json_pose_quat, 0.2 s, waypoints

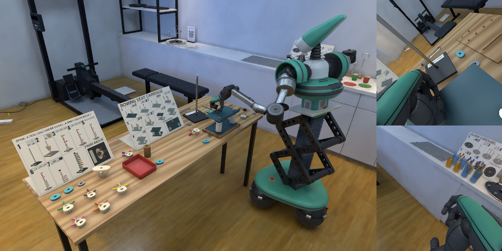R 546 -363 170, 27 22 -94, 64 -77 1, 34, tips 16 13 110, 15 80 110, 6 44 74, -10 40 66, -21 39 60. L 332 531 122, -1 -1 -100, -98 -21 1, 2, tips 18 -35 105, 18 -60 107, 7 -44 73, -10 -40 65, -21 -39 59. Base. Camera -1008 1512 940, 76 -43 -49, -49 -87 1
{"right": {"position": [0.546, -0.363, 0.170], "rotation": [0.057, -0.926, -0.334, -0.166], "gripper": 0.034, "thumb": [0.016, 0.013, 0.110], "index": [0.015, 0.080, 0.110], "middle": [0.006, 0.044, 0.074], "ring": [-0.010, 0.040, 0.066], "little": [-0.021, 0.039, 0.060]}, "left": {"position": [0.332, 0.531, 0.122], "rotation": [0.006, 0.779, -0.627, -0.002], "gripper": 0.002, "thumb": [0.018, -0.035, 0.105], "index": [0.018, -0.060, 0.107], "middle": [0.007, -0.044, 0.073], "ring": [-0.010, -0.040, 0.065], "little": [-0.021, -0.039, 0.059]}, "base": [0.000, 0.000, 0.000]}

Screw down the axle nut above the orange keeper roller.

{"right": {"position": [0.546, -0.363, 0.169], "middle": [0.006, 0.044, 0.075], "ring": [-0.010, 0.040, 0.065], "little": [-0.021, 0.039, 0.059]}, "left": {"position": [0.333, 0.532, 0.122], "rotation": [0.005, 0.605, -0.797, -0.004], "gripper": 0.000, "thumb": [0.018, -0.038, 0.105], "index": [0.019, -0.058, 0.106], "middle": [0.007, -0.044, 0.071], "ring": [-0.010, -0.040, 0.063], "little": [-0.021, -0.039, 0.057]}}
